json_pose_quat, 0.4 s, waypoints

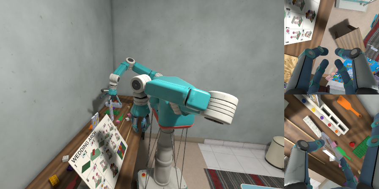R 480 -150 261, 20 -5 -98, -27 -96 0, 43, tips 0 -28 123, 93 0 111, 0 29 123, -90 0 113. L 285 412 360, 0 1 -100, -62 -78 0, 23, tips 0 18 123, 18 0 123, 0 -18 123, -18 0 123. Base. Camera 348 931 710, -12 -93 -33, -99 12 3
{"right": {"position": [0.480, -0.150, 0.261], "rotation": [0.011, 0.986, -0.134, 0.102], "gripper": 0.043, "thumb": [0.000, -0.028, 0.123], "index": [0.093, 0.000, 0.111], "middle": [0.000, 0.029, 0.123], "ring": [-0.090, 0.000, 0.113]}, "left": {"position": [0.285, 0.412, 0.360], "rotation": [0.003, -0.945, 0.328, 0.000], "gripper": 0.023, "thumb": [0.000, 0.018, 0.123], "index": [0.018, 0.000, 0.123], "middle": [0.000, -0.018, 0.123], "ring": [-0.018, 0.000, 0.123]}, "base": [0.000, 0.000, 0.000]}

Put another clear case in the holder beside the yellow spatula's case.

{"right": {"position": [0.512, -0.092, 0.266], "rotation": [0.011, 0.986, -0.123, 0.114], "gripper": 0.041, "thumb": [0.000, -0.027, 0.123], "index": [0.094, 0.000, 0.111], "middle": [0.000, 0.028, 0.123], "ring": [-0.094, 0.000, 0.110]}, "left": {"thumb": [0.000, 0.019, 0.123], "index": [0.018, 0.000, 0.124]}}
